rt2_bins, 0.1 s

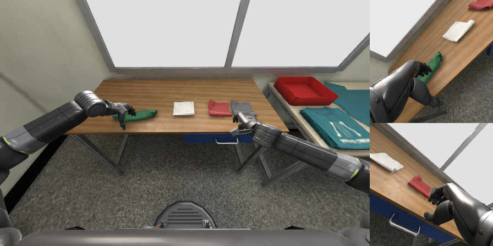R 488 -270 950, 36 0 -93, 93 0 36, 29, tips 15 25 125, 21 69 125, 4 68 125, -13 70 122, -28 71 110. L 503 289 970, 0 0 -100, -98 21 0, 83, tips 15 2 125, 21 -96 126, 4 -95 125, -12 -96 122, -28 -97 106. Base. Head 0 49. Camera 73 0 1446, 65 0 -76, 0 -100 0

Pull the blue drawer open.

0 124 129 121 128 121 128 179 128 128 128 128 128 128 128 128 128 128 128 128 128 128 128 128 128 128 128 128 128 34 128 128 128 128 128 128 128 128 128 128 128 128 128 128 128 128 128 128 128 128
